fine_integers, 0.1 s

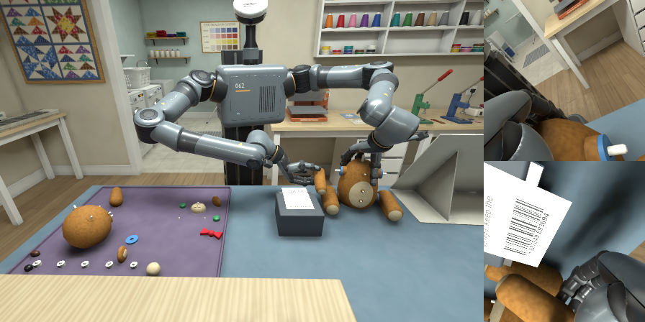R 451 110 99, 41 91 0, -29 14 -95, 32, tips 18 21 123, 26 70 125, 6 69 125, -14 43 56. L 507 245 112, -2 4 -100, 100 -3 -2, 95, tips 11 10 122, 28 -99 125, 6 -103 125, -17 -98 122. Base. Camera 1068 -289 469, -88 21 -42, 24 97 -2
45119,11030,9895,-14583,5769,-805,3181,1794,2141,12326,2566,7036,12458,560,6909,12461,-1356,4285,5624,50740,24537,11176,-22278,-21555,-297,9479,1059,1042,12192,2830,-9857,12533,560,-10316,12484,-1713,-9764,12151,0,0,0

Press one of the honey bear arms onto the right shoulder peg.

45070,11015,9909,-14590,5763,-807,1685,2415,6831,10167,2364,4516,11558,560,4571,11415,-1343,4268,5635,50762,24541,10809,-22295,-21575,-319,7996,1617,-4081,12293,2432,-6176,12525,560,-8515,12484,-1416,-9044,12197,0,-2,2
